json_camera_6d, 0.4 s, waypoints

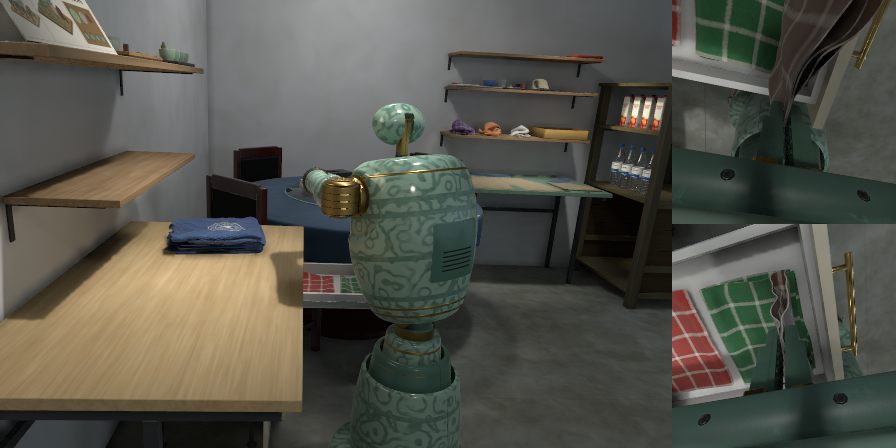R 175 67 2073, -6 96 26, 100 5 5, 4. L 180 132 1886, -6 96 27, 100 5 6, 4. Base. Camera 1397, 5 -96 -26
{"right": {"position": [0.175, 0.067, 2.073], "rotation": [-0.031, -0.259, 0.965, 0.998, 0.052, 0.046], "gripper": 0.004}, "left": {"position": [0.180, 0.132, 1.886], "rotation": [-0.041, -0.271, 0.962, 0.997, 0.046, 0.056], "gripper": 0.004}, "base": [0.000, 0.000, 0.000]}

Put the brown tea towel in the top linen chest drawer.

{"right": {"position": [0.175, 0.073, 2.075], "rotation": [-0.032, -0.259, 0.965, 0.998, 0.051, 0.046], "gripper": 0.003}, "left": {"position": [0.180, 0.138, 1.888], "rotation": [-0.042, -0.271, 0.962, 0.997, 0.044, 0.056], "gripper": 0.001}, "base": [0.000, 0.000, 0.000]}
